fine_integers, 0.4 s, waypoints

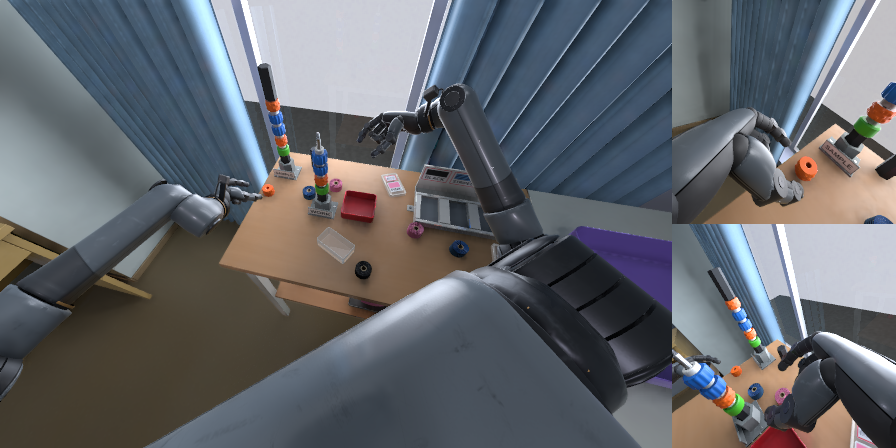R 530 -350 192, -1 78 -63, 99 -7 -11, 33, tips 17 12 123, 27 80 125, 6 44 75, -13 40 66. L 645 -14 65, 23 -74 -63, -92 -38 11, 34, tips 16 -12 124, 27 -80 125, 6 -44 75, -13 -40 67. Base. Head -27 56. Camera 113 -32 579, 50 -26 -83, -46 -89 0
52964,-35013,19225,-17706,-15659,-7366,3302,1688,1222,12321,2654,7980,12488,560,4367,7486,-1310,4019,6650,64539,-1367,6542,20466,-12936,8784,3356,1620,-1211,12402,2658,-8025,12508,560,-4409,7453,-1311,-4026,6674,0,0,0,-4786,9789

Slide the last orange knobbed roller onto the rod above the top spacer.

52980,-35053,19188,-17699,-15657,-7369,3283,1700,1223,12323,2680,7995,12489,560,4389,7476,-1332,4027,6588,67469,-5990,1643,20498,-12926,8792,3341,1633,-1280,12402,2636,-8044,12508,560,-4410,7464,-1315,-4023,6632,1,0,-2,-4758,9784
